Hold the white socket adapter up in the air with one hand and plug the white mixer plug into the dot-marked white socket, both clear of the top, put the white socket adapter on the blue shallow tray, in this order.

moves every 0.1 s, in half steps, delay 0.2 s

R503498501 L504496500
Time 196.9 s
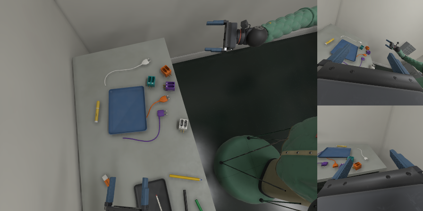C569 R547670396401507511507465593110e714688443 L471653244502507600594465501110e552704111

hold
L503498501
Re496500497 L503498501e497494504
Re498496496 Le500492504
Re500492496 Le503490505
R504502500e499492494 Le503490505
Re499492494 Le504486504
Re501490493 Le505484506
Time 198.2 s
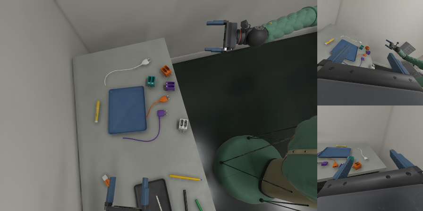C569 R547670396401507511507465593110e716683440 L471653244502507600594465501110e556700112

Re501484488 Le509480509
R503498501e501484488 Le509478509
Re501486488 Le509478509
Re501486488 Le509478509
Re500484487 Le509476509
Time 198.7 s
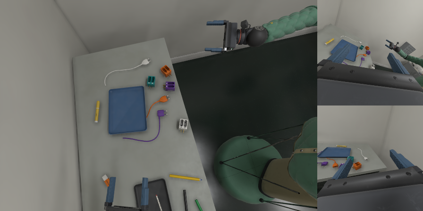C569 R547670396401507511507465593110e718678438 L470653244502507600594465501110e560695114

Re502484486 Le509476509
Re502486486 L504496500e510476511
R503498501e502486486 Le509476509
Re499486485 Le507476510
Re500490487 Le504480509
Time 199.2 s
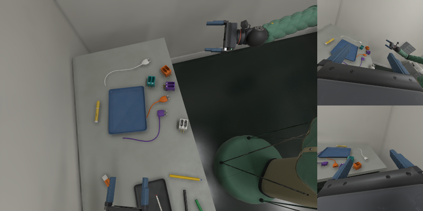C569 R547670396401507511507465593110e720673434 L470653244502507600594465501110e564689115

Re499492489 Le502484508
Re498494492 L503496501e500488509
R503496501e496494493 Le499488507
Re497496495
hold
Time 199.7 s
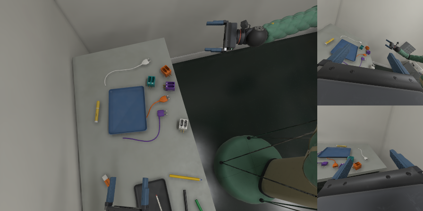C569 R547670396401507511507465593110e721670431 L471653244502507600594465501110e567685117

hold
hold
R496500500502490504460 L509498509498500501460
R487504502504478507460 L518504518496500502460
R481508503504470509460 L525512528493502504460
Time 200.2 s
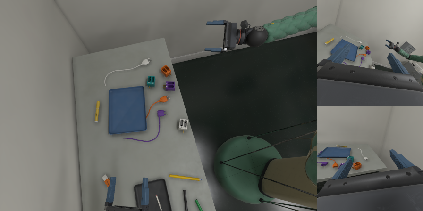C569 R547670396401507511507465593110e721669430 L471653244502507600594465501110e568683117

R479510502503464510461 L528516533493502504473
R477512503504462512500 L532520538491502504500
R477512503504462512500 L533520539490502503500
R476512501505462511500 L536520540490502503500
R474512502506462508500 L535520538491502504500
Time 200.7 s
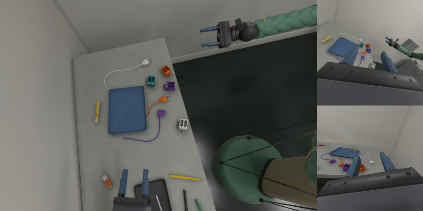C569 R542673397401500484486462591056e720671430 L476657251503512599594467502066e567682116

R467518501506462504500 L535522538491502504500
R458524501508464498500 L533520539491502504500
R446530500512470487500e408470530 L533520539490502503500
R436536503515476477500e400460532 L535522538490502503500
R433538500515484468500e399456530 L537524538491502504500
